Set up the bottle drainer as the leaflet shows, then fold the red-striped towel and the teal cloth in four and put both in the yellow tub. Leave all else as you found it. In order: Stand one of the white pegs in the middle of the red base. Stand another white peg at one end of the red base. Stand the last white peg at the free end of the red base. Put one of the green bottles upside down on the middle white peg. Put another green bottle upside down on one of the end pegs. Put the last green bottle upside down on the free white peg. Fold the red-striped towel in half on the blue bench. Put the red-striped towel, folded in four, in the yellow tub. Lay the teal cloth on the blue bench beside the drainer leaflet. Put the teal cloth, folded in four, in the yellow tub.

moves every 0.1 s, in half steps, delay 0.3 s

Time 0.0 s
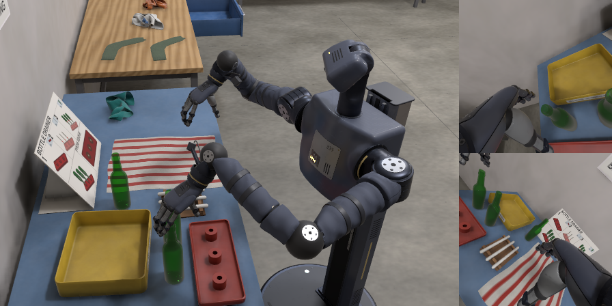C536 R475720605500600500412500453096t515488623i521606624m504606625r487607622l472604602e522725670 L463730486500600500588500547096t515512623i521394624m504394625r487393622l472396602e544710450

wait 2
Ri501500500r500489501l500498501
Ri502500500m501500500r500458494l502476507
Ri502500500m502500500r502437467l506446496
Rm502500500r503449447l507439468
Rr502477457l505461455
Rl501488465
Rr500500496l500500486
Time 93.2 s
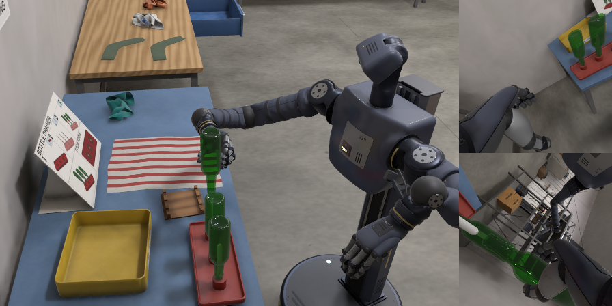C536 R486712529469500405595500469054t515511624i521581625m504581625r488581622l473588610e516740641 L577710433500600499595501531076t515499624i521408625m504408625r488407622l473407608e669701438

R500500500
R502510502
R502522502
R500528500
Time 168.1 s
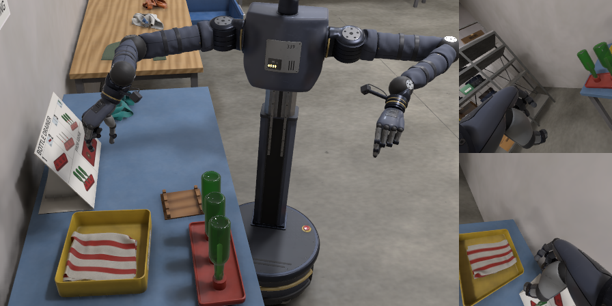C536 R401704542500600500423500437032t515514624i515579625m506544574r490541566l479539560e414669635 L606702533481591462540542581032t515486624i515421626m506457574r490459566l478461559e685661627

B500500430
R499500504 B500500426
B500500423
B500500421
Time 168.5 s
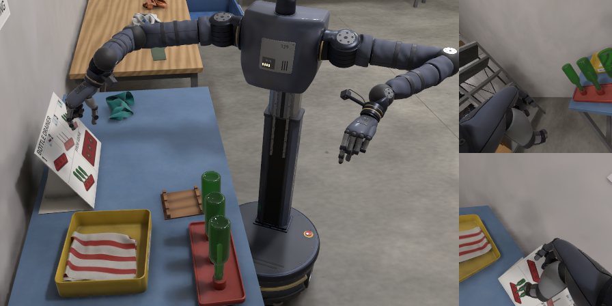C536 R379704573500600500412500452032t515514624i515579625m506544574r490541566l479539560e410669661 L579703524474591466554542572032t515486624i515421626m506457574r490459566l478461559e675661603

B500500419
R500498502 B500500419
B500500420
B500500421
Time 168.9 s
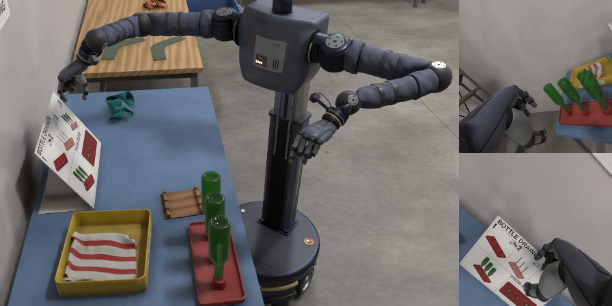C536 R362704616500600500403500475032t515514624i515579625m506544574r490541566l479539560e412669694 L544703522467591473570542557032t515486624i515421626m506457574r490459566l478461559e657662576

B500500424
B500500427
B500500432
R502500498 B500500437
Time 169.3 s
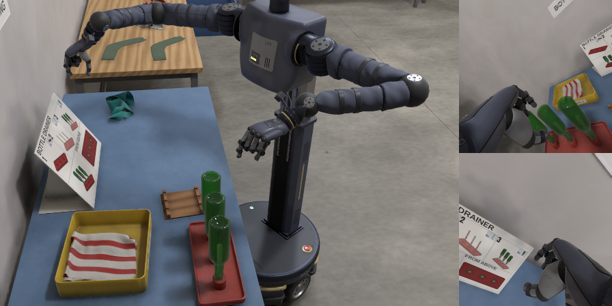C536 R355704665500600500400500499032t515514624i515579625m506544574r490541566l479539560e423669727 L509703528462591482582542539032t515486624i515421626m506457574r490459566l478461559e631662553

B500500443
B500500449
B500500457
R500498498 B500500465
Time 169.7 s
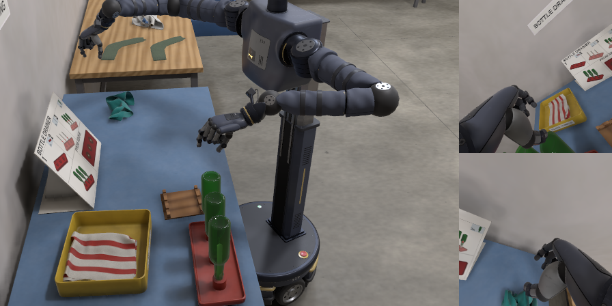C536 R358704704500600500402500519032t515514624i515579625m506544574r490541566l479539560e439669753 L481703539459591490588542521032t515486624i515421626m506457574r490459566l478461559e605662538

L502500498 B500500473
B500500481
R500500498 L502500498 B500500490
R500500496 L504500498
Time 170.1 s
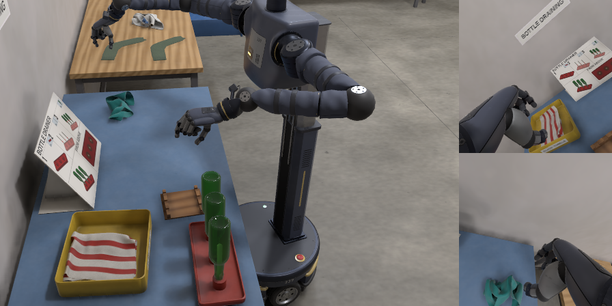C536 R364704728500600500405500531032t515514624i515579625m506544574r490541566l479539560e451669767 L466703549458591495590542510032t515486624i515421626m506457574r490459566l478461559e587662532

hold
hold
hold
hold
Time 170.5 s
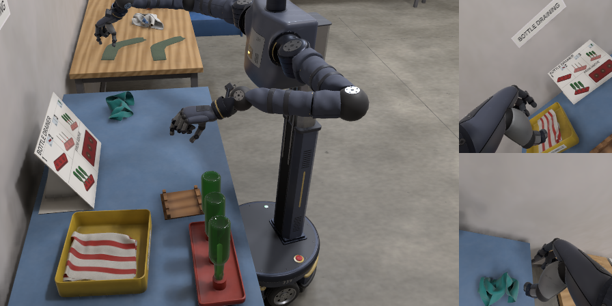C536 R366704732500600500406500534032t515514624i515579625m506544574r490541566l479539560e455669771 L463703551458591496590542507032t515486624i515421626m506457574r490459566l478461559e582661531

R502518504t500504500i500497500
R505540507i500496500l500500499
R506564513t501512499i501488499m500500498r500500498l500500498
R508582517t500502500i500497500m499500500r500499500l500500499
R510590519t501510498i501490498m500500498r500500499l500500499
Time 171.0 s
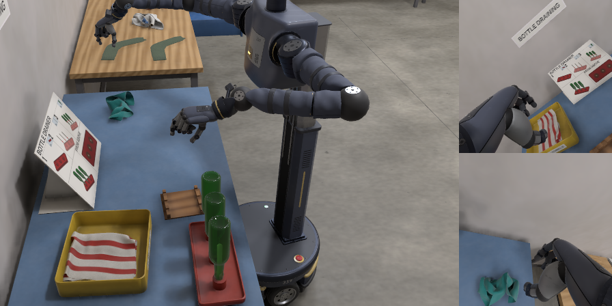C536 R366706732500600500406500534031t515515624i515579625m506544574r490541566l479539560e455669771 L463703551458591497590542508032t515486624i515421626m506457574r490459566l478461559e582661531

R510590519t500497501i500504501m500500501r500500501l500500501
R510590519
R510592517i499506501
R510590517e506518501
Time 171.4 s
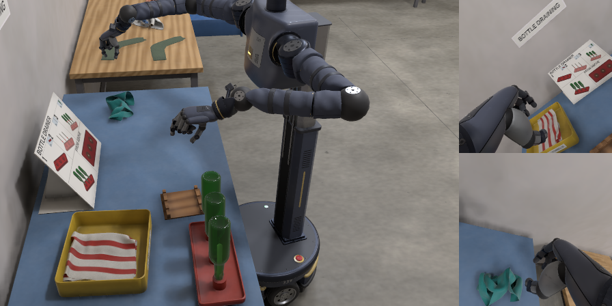C536 R368722736501600500406500534019t515523624i516571625m506544573r490540565l479539559e458673773 L463703551458591497590542508032t515486624i515421626m506457574r490459566l478461559e582661531

R508586517e504516500
R506568513e502516498
R505548509
R503524506
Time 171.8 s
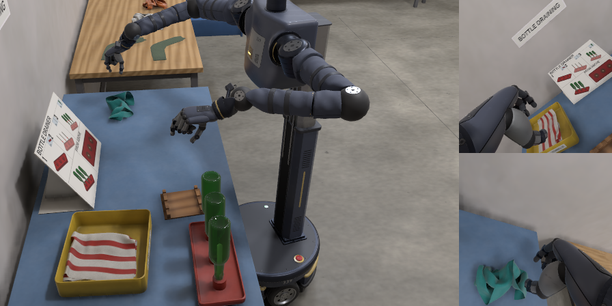C536 R370743740501600500406501534024t515520625i515574626m506544574r490540566l479539560e460678774 L463703551458591497590542508032t515486624i515421626m506457574r490459566l478461559e582661531

R502508502
hold
hold
R500500500500510500500
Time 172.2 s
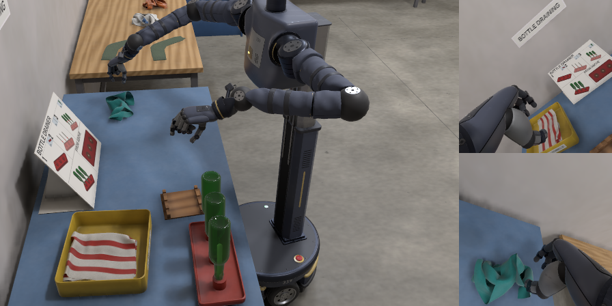C536 R371754742501600500406501534024t515520625i515575626m506544574r490540566l479539560e460681774 L463703551458591496590542508032t515486624i515421626m506457574r490459566l478461559e582661531

R500502502500522500500
R502504504500534500500
R502506502500542500500
R500506504500548500500
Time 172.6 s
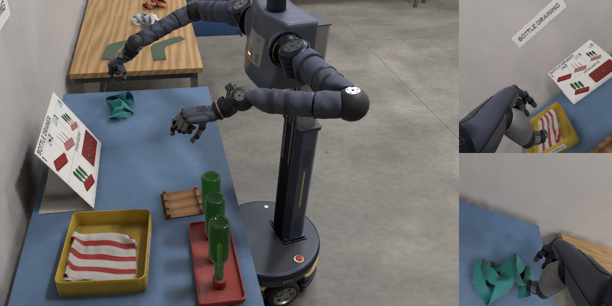C536 R371754742500600500408500539024t515520625i515575626m506544574r490540566l479539560e460681773 L463703551458591496590542508032t515486624i515421626m506457574r490459566l478461559e582661531

R500506504500552500500
R502506504502552500500
R502506504502552500500e473514461
R500508504500550500500
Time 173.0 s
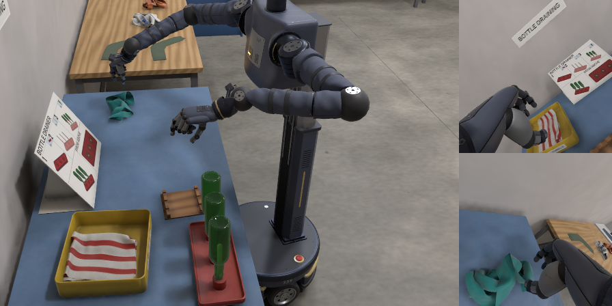C536 R371755743500600499426501567024t515520625i515575626m506544574r490540566l479539560e457684769 L463703551458591496590542508032t515486624i515421626m506457574r490459566l478461559e582661531

R500506504500546500500
R502506502502538500500
R502502502502526500500
R500502502500512500500
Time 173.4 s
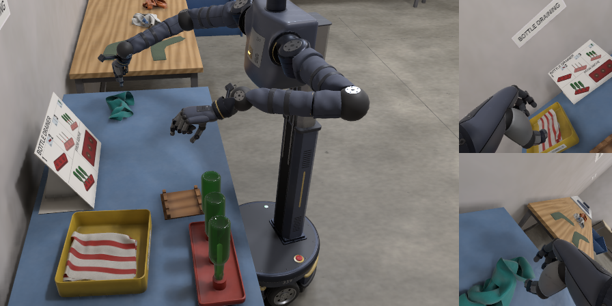C536 R372757744500600499457500590024t515520625i515575626m506544574r490540566l479539560e452688761 L463703551458591497590542508032t515486624i515421626m506457574r490459566l478461559e582661531

R500500502500504500500
hold
R500500500
R502502500t500507500i500495500
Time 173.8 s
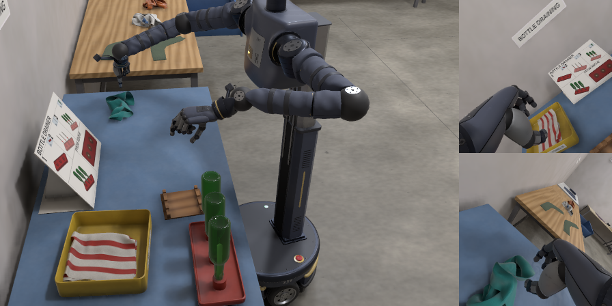C536 R372758744500600500473500596024t515520625i515575626m506544574r490540566l479539560e449690756 L463703551458591497590542508032t515486624i515421626m506457574r490459566l478461559e582661531

R515504506499504508500
R532506516496508519500i500494500
R552508526494512531500t500502499i500498499e549486571
R564510532493514539500t500507498i500493498m500500499r500500499l500500499
R571512534493516541500t500501500i500497500m500500501r500500501l501500500
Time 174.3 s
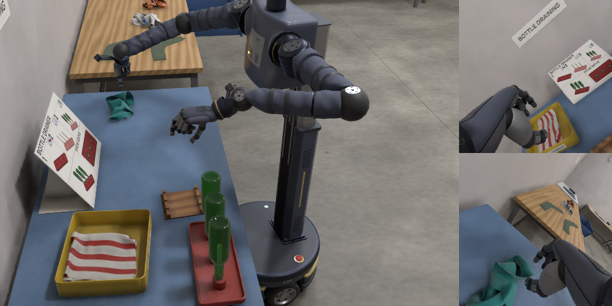C536 R373758745497600500474499597018t515524625i515571626m506544574r490540566l479539560e450690758 L463703551458591497590542508032t515486624i515421626m506457574r490459566l478461559e582661531

R568516532493516541500t500504499i500496499m500500499r500500499
R550530526494514535500t501509498i502491498m500500497r500500498l500501498
R529544519493512527500t500498501i500501501m500500501r500500501l500500501
R503552510496506515500m500500502r500500501l500500501
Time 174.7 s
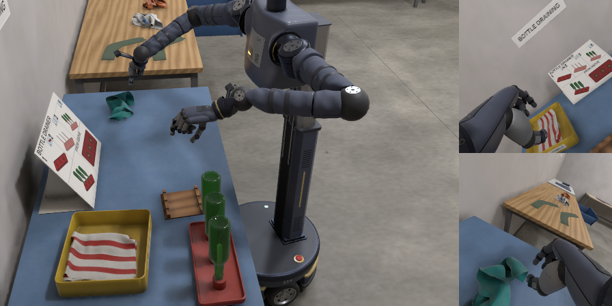C536 R385760751470595497484498599010t515530624i515566624m506543574r490540565l479539559e462687774 L463703551458591497590542508032t515486624i515421626m506457574r490459566l478461559e582661531

R486552504499502506500
R482546500t500497500
R484536498
R490520499
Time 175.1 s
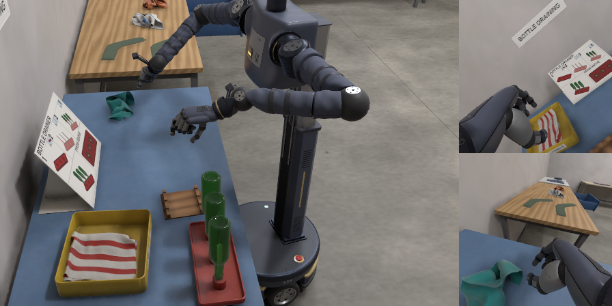C536 R391768756451587496493500600009t515530624i516565625m506543574r490540566l479539560e468688778 L463703551458591497590542508032t515486624i515421626m506457574r490459566l478461559e582661531

hold
hold
hold
hold
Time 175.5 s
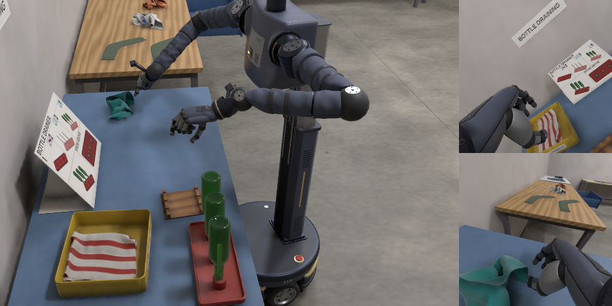C536 R387776756450587496493500600013t515527624i515567626m506543574r490540566l479539560e466693774 L463703551458591497590542508032t515486624i515421626m506457574r490459566l478461559e582661531

R494514499
R488530498
R484542498e485522474
R482544498
R480536498
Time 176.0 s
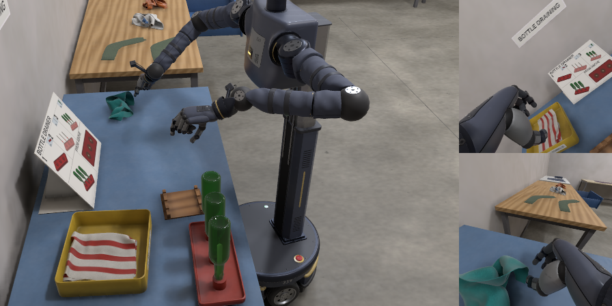C536 R387777756450587496493500600013t515527624i515567626m506543574r490540566l479539560e466694773 L463703551458591497590542508032t515486624i515421626m506457574r490459566l478461559e582661531

R482528498
R482520500
R482518500
R490510499
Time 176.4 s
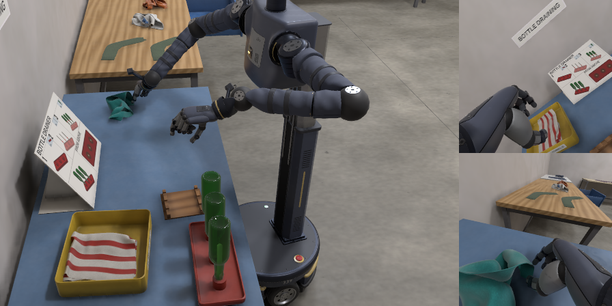C536 R383787755450587496493500600013t515527624i515567626m506543574r490540566l479539560e463700767 L463703551458591497590542508032t515486624i515421626m506457574r490459566l478461559e582661531

hold
hold
Rt499504500i500495499
Ri500494499
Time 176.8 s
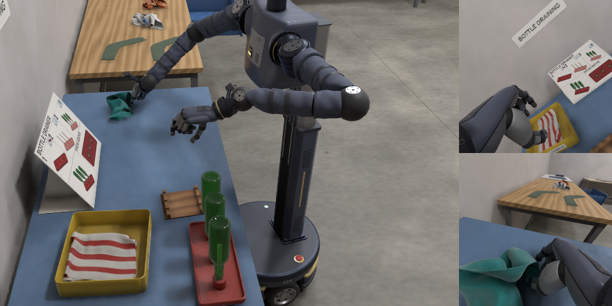C536 R379790755450586496493500600012t516528624i516566626m506543574r490540566l479539560e461702763 L463703551458591497590542508032t515486624i515421626m506457574r490459566l478461559e582661531

Rt499505500i500494500
Rt499504500i500496500
Rt499504500i500496500
Rt499505500i500495500
Rt499506500
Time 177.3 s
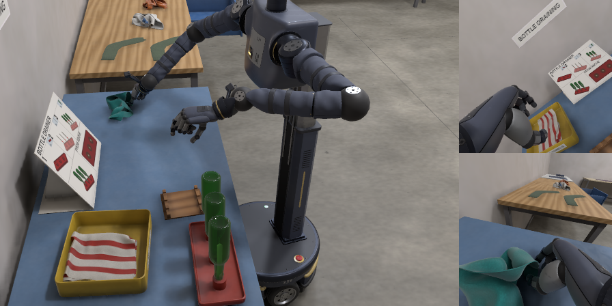C536 R379790755450586496493500600007t516530624i516561625m506543574r490540566l479539560e461702763 L463703551458591497590542508032t515486624i515421626m506457574r490459566l478461559e582661531

Rt499506499i501495500
Rt499507499i501494500
Rt499507499
Ri501494499
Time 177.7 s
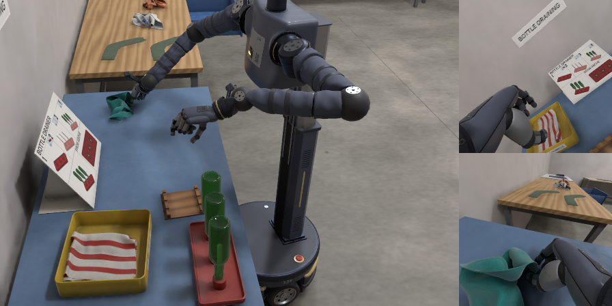C536 R379790754450586496493501600002t516533625i516557626m506543574r490540566l479539560e461702763 L463703551458591497590542508032t515486624i515421626m506457574r490459566l478461559e582661531

Rt498506499i501494498
Rt498507499
Rt498506499i500498499
R500506502t499512496i501489496m500500499r500500499l500500499
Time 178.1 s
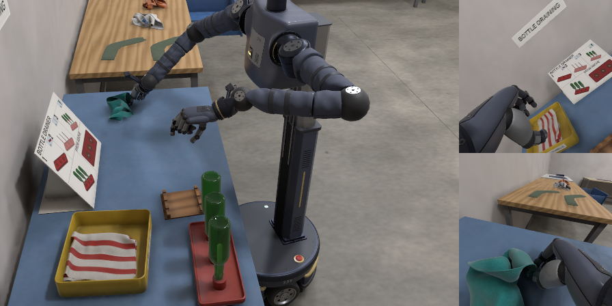C536 R379790755450586496493500600000t517537625i517552626m506543574r490540566l479539560e461702763 L463703551458591497590542508032t515486624i515421626m506457574r490459566l478461559e582661531

Rt500521491i503479491m500500497r500500497l500500497
Rt502528487i506472487l501500497
Rm500500497r500500497
Rm500500497r500500497l501501497
Rt501529487i505475487m500500497
